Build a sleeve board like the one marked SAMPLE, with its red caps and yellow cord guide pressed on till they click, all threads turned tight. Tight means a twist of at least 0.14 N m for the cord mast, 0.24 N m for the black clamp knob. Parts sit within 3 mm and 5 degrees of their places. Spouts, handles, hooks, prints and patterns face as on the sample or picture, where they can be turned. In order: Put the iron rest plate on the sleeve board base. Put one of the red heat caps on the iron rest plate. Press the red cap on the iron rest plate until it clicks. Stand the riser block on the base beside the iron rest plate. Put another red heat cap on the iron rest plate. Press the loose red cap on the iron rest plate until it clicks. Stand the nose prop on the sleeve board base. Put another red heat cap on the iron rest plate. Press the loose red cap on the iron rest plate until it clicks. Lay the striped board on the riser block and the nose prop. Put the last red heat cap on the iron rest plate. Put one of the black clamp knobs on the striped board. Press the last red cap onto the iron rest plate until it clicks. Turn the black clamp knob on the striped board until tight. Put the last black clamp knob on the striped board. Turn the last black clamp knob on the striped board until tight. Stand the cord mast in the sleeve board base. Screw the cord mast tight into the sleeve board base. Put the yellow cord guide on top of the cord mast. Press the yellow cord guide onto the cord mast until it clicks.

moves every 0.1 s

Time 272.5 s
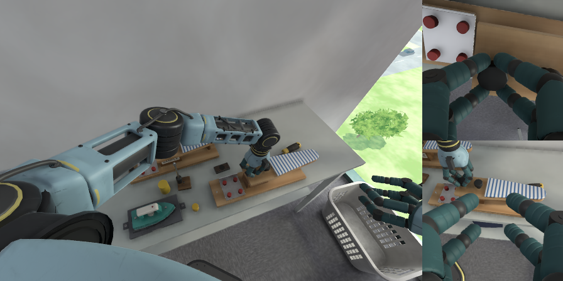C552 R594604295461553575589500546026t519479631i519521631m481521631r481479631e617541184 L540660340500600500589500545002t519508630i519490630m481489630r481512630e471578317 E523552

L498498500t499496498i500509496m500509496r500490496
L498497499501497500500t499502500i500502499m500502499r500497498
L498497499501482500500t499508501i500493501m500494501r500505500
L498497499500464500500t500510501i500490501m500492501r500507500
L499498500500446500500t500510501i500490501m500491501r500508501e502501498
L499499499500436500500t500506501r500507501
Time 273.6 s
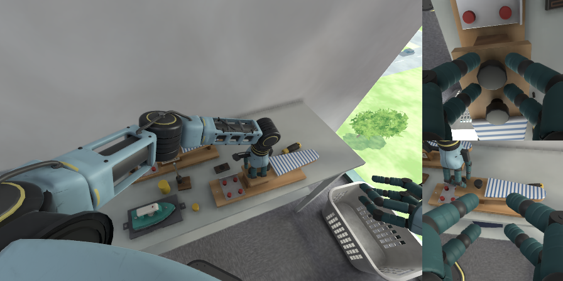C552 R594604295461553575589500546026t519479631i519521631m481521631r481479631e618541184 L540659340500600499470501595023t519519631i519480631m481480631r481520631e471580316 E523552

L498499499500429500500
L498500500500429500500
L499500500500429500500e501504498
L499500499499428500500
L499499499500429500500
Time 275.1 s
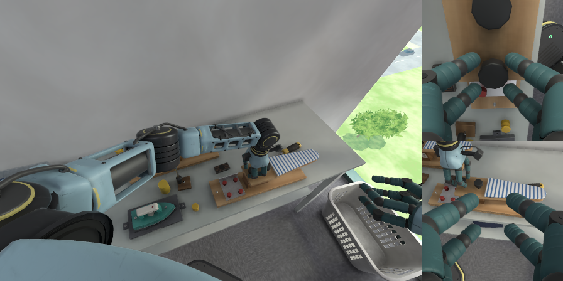C552 R594603295461553575589500546026t519479631i519521631m481521631r481479631e618541184 L540659340501600500528500404023t519519631i519480631m481480631r481520631e469588313 E523552

L499499499500435500500
L499500499500444500500t500495500i500505500m500505500r500495500
L499500499500463500500
L499501499500484500500t500495500i500505500m500505500r500495500
L499500500501511500500t500495500i500505500m500505500r500495500e501496502
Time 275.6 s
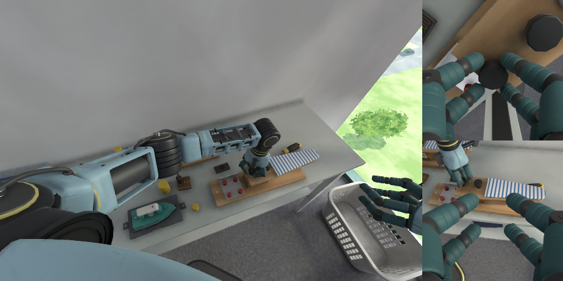C552 R594603295461553575589500546026t519479631i519521631m481521631r481479631e618541184 L540659340500600500590500456014t519515631i519484631m481484631r481515631e470591310 E523552

L498500500501533500500t500495500i500505500m500505500r500495500
L498499500501551499500t500499500i500505500m500505500r500495500
L498500499500560500500t500501500i500505500m500499500r500499500
L498500499500565500500t500498499i500502499m500502499r500497498
L498500499500566500500t500494498i500506497m500506497r500492497e502491506
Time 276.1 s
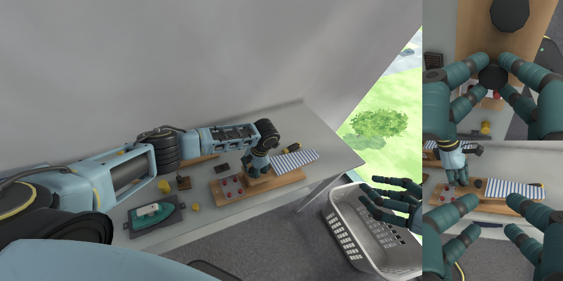C552 R594603295461553575589500546026t519479631i519521631m481521631r481479631e617541184 L540659340501600500540500409008t519513631i519489632m481487631r481514632e469588312 E523552

L498500499500567500500t500491497i500510495m500512495r500487495
L498499500500567500500t500491496i500513494m500514494r500485494
L498499500500567500500m500513495
L498499500500567500500
L498499500500567499500
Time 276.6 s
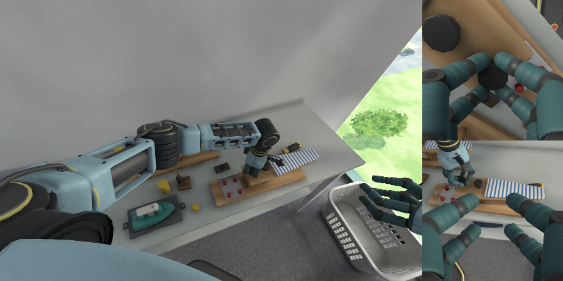C552 R594603295461553575589500546026t519479631i519521631m481521631r481479631e617541184 L540659340501600500444500417004t520509630i519489631m481490630r481511631e469585314 E523552

L498499500500567499500e503492503
L498499500500566500500
L498499500500566500500
L498499500500567500500
L498499500500567500500
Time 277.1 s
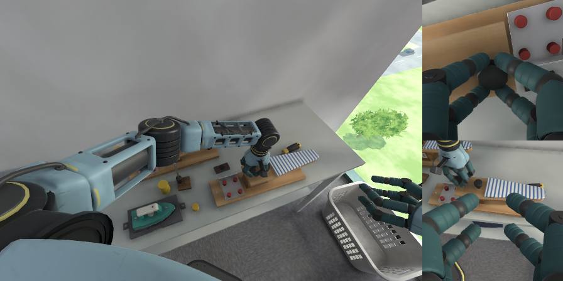C552 R594604295461553575589500546026t519479631i519521631m481521631r481479631e617541184 L540660340500600499400500493003t520509630i519489631m481490630r481510631e470583315 E523552

L498499500501567500500e503493503
L498499500501567499500
L498499500500567499500
L498499500500567500500
L498499499501567500500
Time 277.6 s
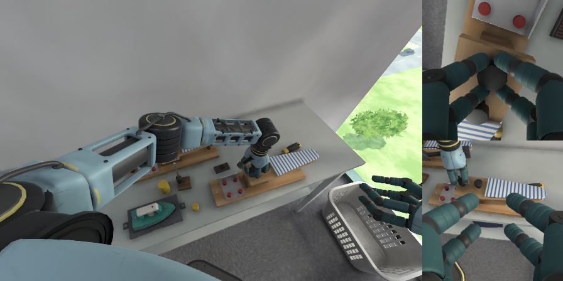C552 R594603295461553575589500546026t519479631i519521631m481521631r481479631e617541184 L540660340500600499449501586003t520509630i519489631m481489631r481510631e470581316 E523552

L498499499501566500500e503494501
L498499500501561500500
L498499500500553500500
L498499500500535500500
hold
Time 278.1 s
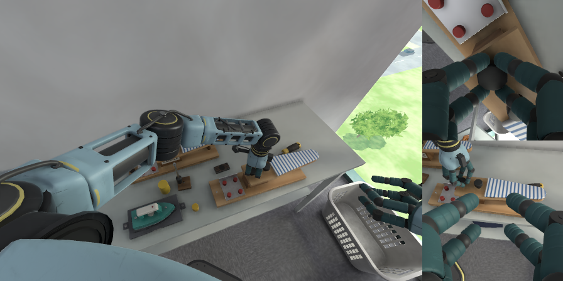C552 R594604295461553575589500546026t519479631i519521631m481521631r481479631e617541184 L540660340500600500528501596003t520509630i519490630m481489630r481510631e471579317 E523552

hold
hold
hold
L498499500501520500500
L498499500501540500500
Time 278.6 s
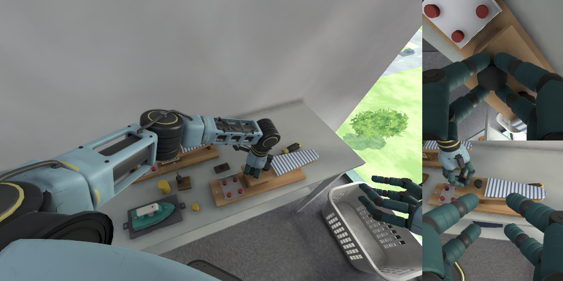C552 R594604295461553575589500546026t519479631i519521631m481521631r481479631e617541184 L540660340500600500541500591003t520509630i519490630m481489630r481510631e471579317 E523552

L498499500501555499500
L498499500500555499500e501495502
L498499500500540500500
hold
L498499500
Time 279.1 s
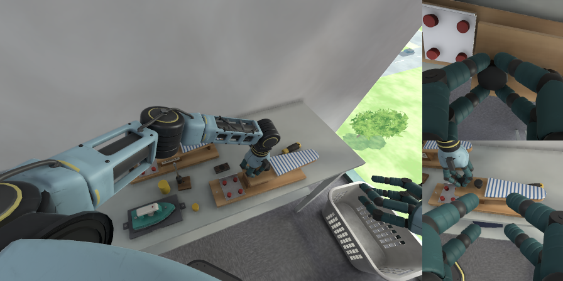C552 R594604295461553575589500546026t519479631i519521631m481521631r481479631e617541184 L540660340500600500589500546003t520509630i519490630m481490630r481510631e471578317 E523552

hold
hold
L498498500500500499500t499495498i500510496m500510496r500490496
L497498500500497499500t499501500i500502498m500502498r500498498
L497498500500482499500t499508501i500494500m500494500r500506500
L498498500500463500500t499510501i500491501m500491501r500508500
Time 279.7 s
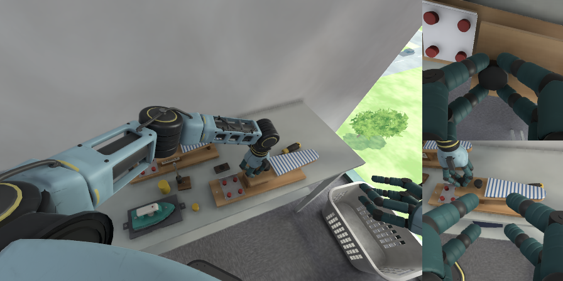C552 R594604295461553575589500546026t519479631i519521631m481521631r481479631e617541184 L539660340500600500584500555009t519513630i519488630m481487630r481513631e470578318 E523552

L498498500500445500500t499510501i500490501m500491501r500509500
L499498500500435500500i500493501r500508501
L499499499500430500500t500502500i500497500m500497500r500504500e502503498
L499500499500429500500t500499500r500501500
L499500499499429500500m500501500r500499500
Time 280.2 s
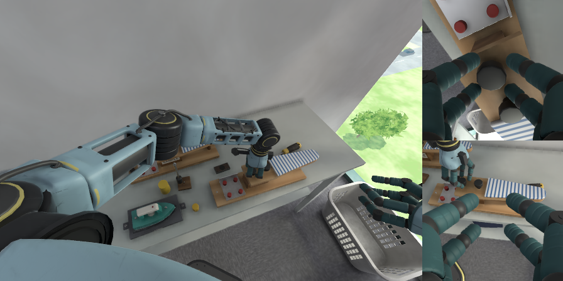C552 R594604295461553575589500546026t519479631i519521631m481521631r481479631e618541184 L540659340500600500501500600024t518520631i519480631m481480631r481521631e470579317 E523552

L498500499499429500500
L498499499499429500500e501503498
L498499499500429500500
L499499500500429500500
L499499499500428500500
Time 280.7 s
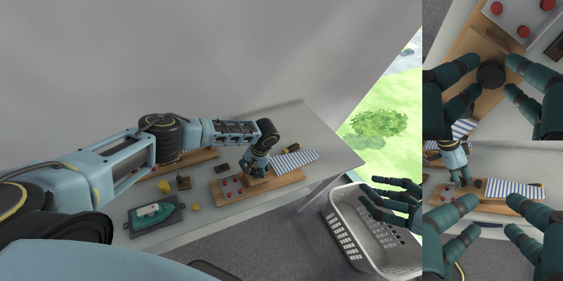C552 R594604295461553575589500546026t519479631i519521631m481521631r481479631e618541184 L540659340500600500412500548023t518519631i519480631m481481631r481520631e470581316 E523552

L499499499499428500500
L498500499499429500500e500505498
L498500500500429500500
L498500500500429500500
L499499499500429500500
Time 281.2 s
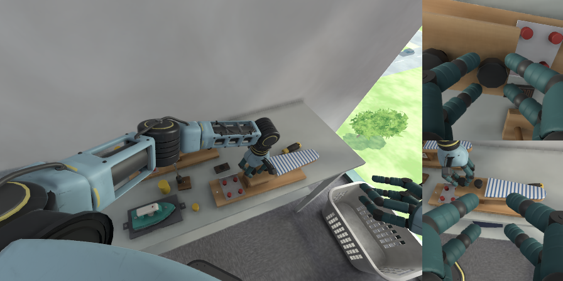C552 R594603295461553575589500546026t519479631i519521631m481521631r481479631e618541184 L540659340500600499411500455023t518519631i519480631m481481631r481520631e470584315 E523552

L498499499499429500500e500505497
L499499499500429500500
L498500499500429500500
L499500499500429500500
L499499499500428500500
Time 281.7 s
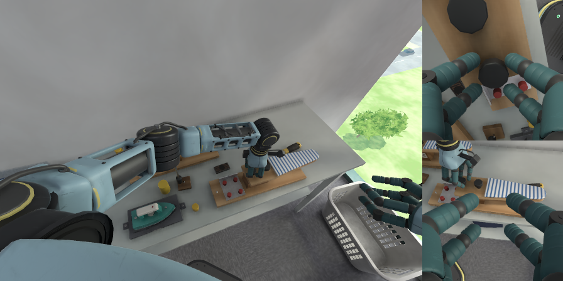C552 R594604295461553575589500546026t519479631i519521631m481521631r481479631e618541184 L540659340501600499508499400023t518519631i519480631m481481631r481520631e469587313 E523552

L499499499500428500500e501505496
L498499499500430500500
L498499499500435500500
L498500499500443500500t500495500i500505500m500505500r500495500
L499500499500462500500
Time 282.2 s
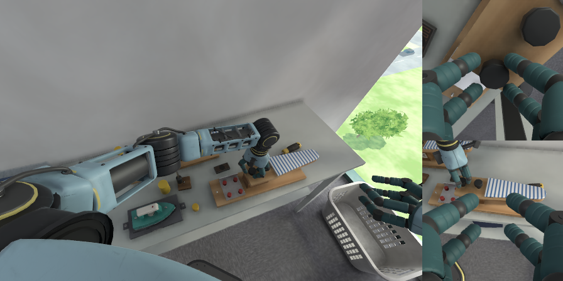C552 R594604295461553575589500546026t519479631i519521631m481521631r481479631e618541184 L539659340501600500587499451019t518517631i519482631m481483631r481518631e469590311 E523552

L499501499500485500500t500495500m500505500r500495500
L499500500500518500500t500499500i500505500m500505500r500495500
L499500500501544500500i500505500m500505500r500495500
L498500500501561500500m500505500r500495500e501491506
L498500499500567499500t500501500i500505500m500501500r500500499
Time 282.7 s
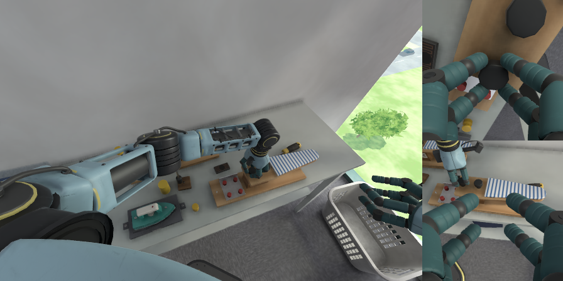C552 R594604295461553575589500546026t519479631i519521631m481521631r481479631e617541184 L540660340501600500559500419011t518515631i519488631m481489631r481513632e469589312 E523552

L498500500500568499500t500499500i500501500m500502499r500498499
L498500499500564500500t500495498i500505498m500506497r500493497
L498499499500545500500t500492497i500510495m500511495r500487495
L498499499500523500500t500491496i500513494m500513494r500485494
Lm500512495r500487495
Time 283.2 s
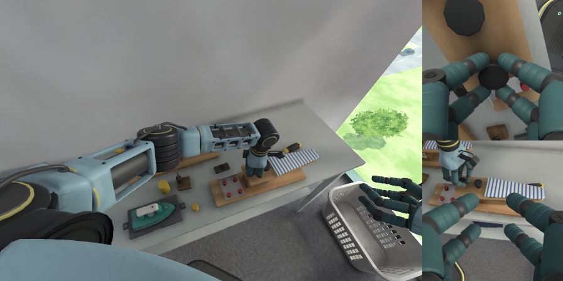C552 R594604295461553575589500546026t519479631i519521631m481521631r481479631e617541184 L539660340501600499492499400007t519512630i519489631m481491630r481511630e469587313 E523552

Lt500494498i500511495m500509496r500491496
Lt500496499i500509497m500507498r500493498
L498499499500504500500t500495498i500511495m500508496r500491496
L498499499500524500500t500494498i500512495m500510496r500490496
L498499499500548500500t499493497i500513494r500489495e502493503
L498499499500565500500
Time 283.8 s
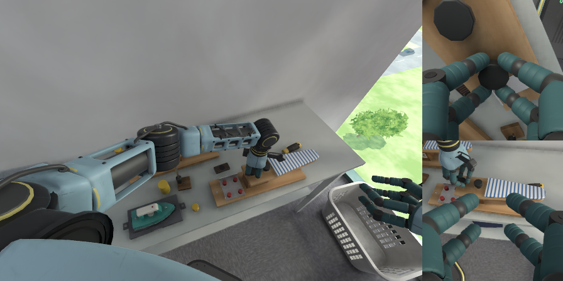C552 R594604295461553575589500546026t519479631i519521631m481521631r481479631e617541184 L540660340501600499477500403007t519512630i519489631m481492630r481510630e469586313 E523552

L498499499500568500500
L498499499500548499500
L497499499500525499500
hold
hold
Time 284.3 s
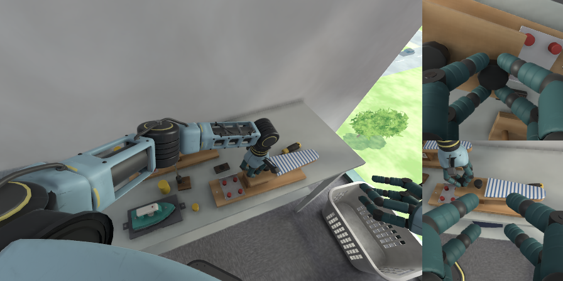C552 R594603295461553575589500546026t519479631i519521631m481521631r481479631e617541184 L540660340501600499418500443007t519512630i519489631m481491630r481510630e469585314 E523552

hold
hold
hold
hold
L498499499500524500500
L498499499501549500500t500494498m500511495r501491496e504493502
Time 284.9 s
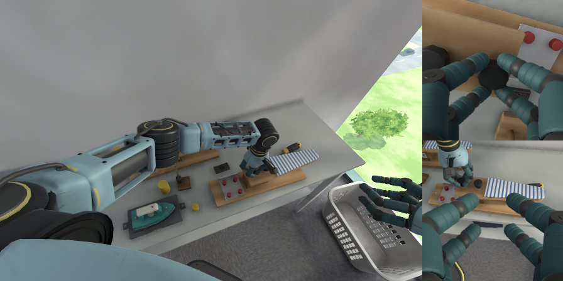C552 R594604295461553575589500546026t519479631i519521631m481521631r481479631e617541184 L540660340501600499415500448007t519512630i519489631m481491630r481510630e469584314 E523552

L498499499501567500500
L497499499501568500500
L497499499500548500500i501514493
L497499500500526500500i500512495r500489495
hold
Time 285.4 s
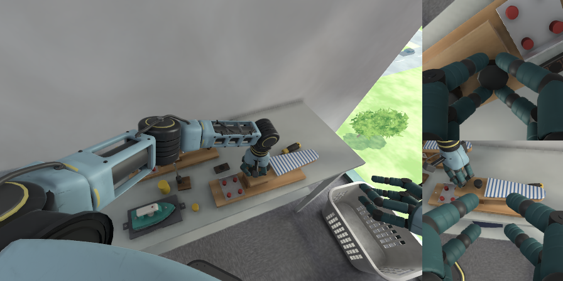C552 R594604295461553575589500546026t519479631i519521631m481521631r481479631e617541184 L540660340501600499404501527006t520510630i519488631m481493630r481510630e469582315 E523552

hold
hold
L497499499500524500500
L497499499501545500500
L497499499501543500500
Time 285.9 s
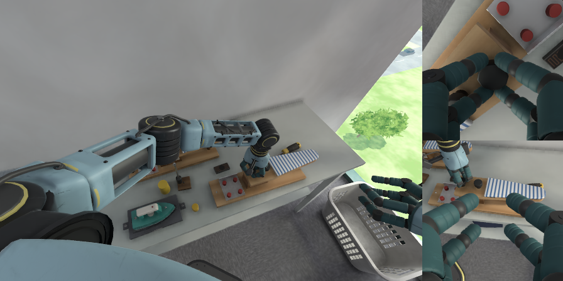C552 R594604295461553575589500546026t519479631i519521631m481521631r481479631e617541184 L540660339500600499417501555005t520509629i519488631m481494629r481509630e470582315 E523552

hold
L497498499500508500500
hold
hold
hold
L497498500500518500500
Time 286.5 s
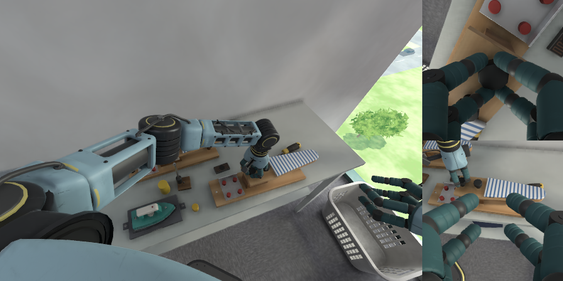C552 R594604295461553575589500546026t519479631i519521631m481521631r481479631e617541184 L540660339500600499424501565005t521508629i519488631m481496629r481509630e470582315 E523552

L497498500501532500500e503495502
L497498500501531500500
L498498499
hold
hold
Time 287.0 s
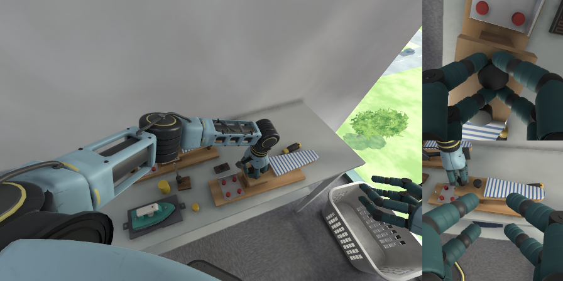C552 R594604295461553575589500546026t519479631i519521631m481521631r481479631e617541184 L539660339500600500447500585003t521507628i519487631m481498628r481510630e470581316 E523552

hold
L498497499500497500500t498499499i500514494
L498497499500493500500t498502500i500509496m500499499r500494497
L498496499500493500500t498508502i500499499m500490502r500504500
L498495499t498512502i500493500m500483502r500510501
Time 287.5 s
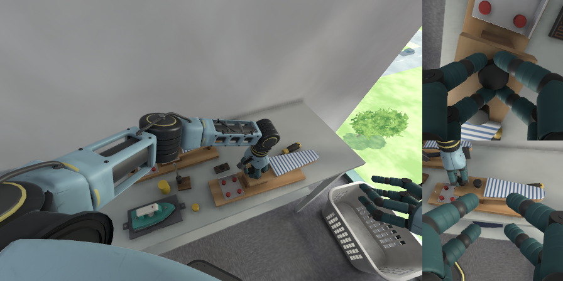C552 R594604295461553575589500546026t519479631i519521631m481521631r481479631e617541184 L539660339499600500441500581007t521509629i519486631m481496628r481511630e470581316 E523552

Lt498513503i500492501m500482503r500511502
Lt498512502i500493500m500481502r500510501
Lt499505501i500496500m500490501r500505501
Lt499501500i500499500m500497500r500502500
Lt500499500m500501500
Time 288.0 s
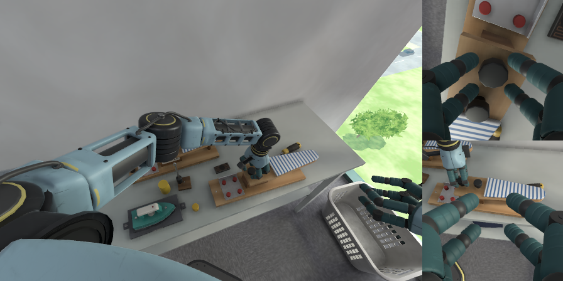C552 R594604295461553575589500546026t519479631i519521631m481521631r481479631e618541184 L540659340500600500441500581027t519522631i519479631m481477631r481521631e470581316 E523552

Lm500502500
Lt500499500
R498499499
R496500501499498500500
R492502506498495501500e506515508
R489506511496491502500e509526514
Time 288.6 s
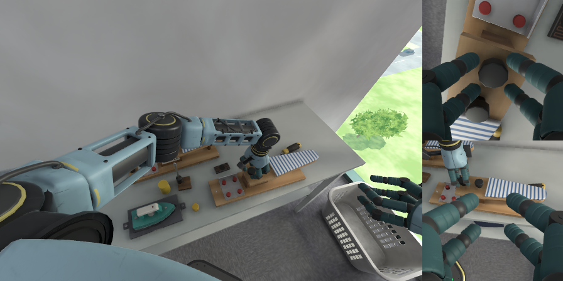C552 R593604296459553574588501548026t519479631i519521631m481521631r481479631e618543185 L540659340500600500441500581025t519521631i519479631m481479631r481521631e471581316 E523552

R487510516494487502500
R487515520490486501500
R490520524485487499500
R495526527480491496500e506553548
R503531531476497492500e500556556
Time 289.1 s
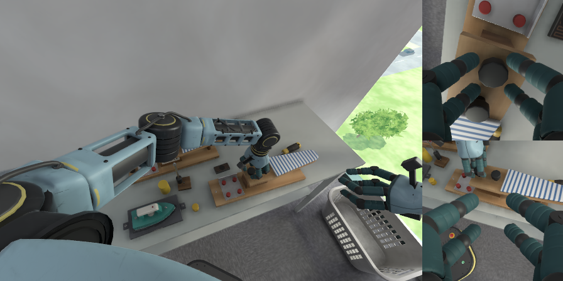C552 R588612305446564555577511563026t519479631i519521631m481521631r481479631e623561199 L539659340500600500441500581025t519521631i519479631m481479631r481521631e470581316 E523552

R510534534472505489500e493555562
R515533535469513486500e485550568
R517530534468520484500e477544570
R515524529468526483500e471537569
R510519523469530483500e466530566
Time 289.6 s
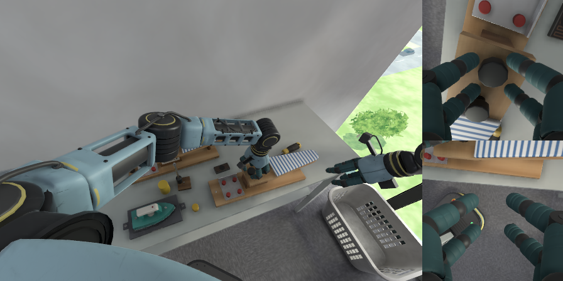C552 R595626319468591527590520540026t519479631i519521631m481521631r481479631e616582227 L539659339500600500441500581025t519521631i519479631m481479631r481521631e470580316 E523552

R504512515471531483500e463523560
R498507509474530484500e462517553
R494502504477527485500e465511544
R492500500482522488500e471506535
R492498498487515491500e479503524
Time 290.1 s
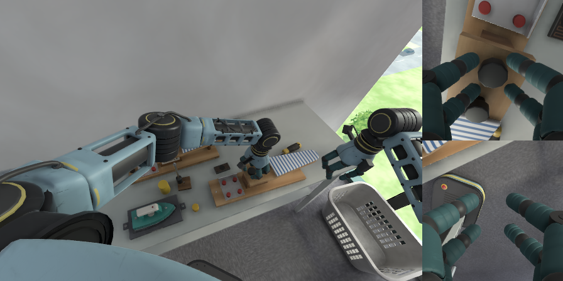C552 R597630323494600497600506493026t519479631i519521631m481521631r481479631e601589248 L540659339500600500441500581025t519521631i519479631m481479631r481521631e470580316 E523552

R495497498493508494500e487501514
hold
hold
R499500499
hold
hold
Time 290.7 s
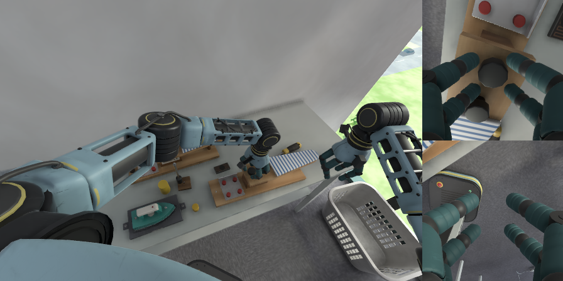C552 R596629322499600492599500486026t519479631i519521631m481521631r481479631e598590251 L540659339500600500441500581025t519521631i519479631m481479631r481521631e470580316 E523552

L499495499
L499490499
L499481499501496498500
L498474499503491496500
L498469499505483492500
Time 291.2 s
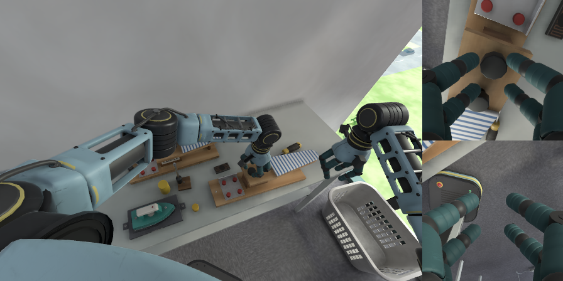C552 R596630322499600492599500486026t519479631i519521631m481521631r481479631e598590251 L540654339502600501438500578025t519521631i519479631m481479631r481521631e467579318 E523552

L497468499507476489500
L497471498507470486500e470493510
L497474498506468485500
L498478498505469483500
L498481499504469482500
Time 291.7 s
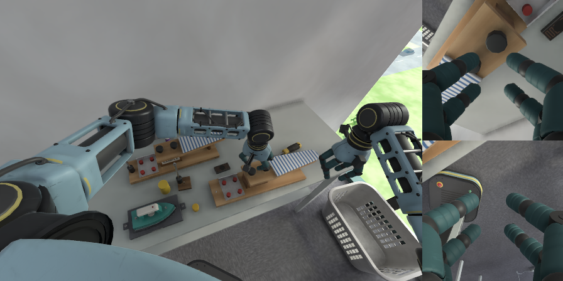C552 R596630322499600492599500486026t519479631i519521631m481521631r481479631e598590251 L540642339518597515412509547025t519521631i519479631m481479631r481521631e454576322 E523552

L498483499503470481500
L498485498502470480500
L498486498501471479500
L498488498500471478500
L498489499499472478500
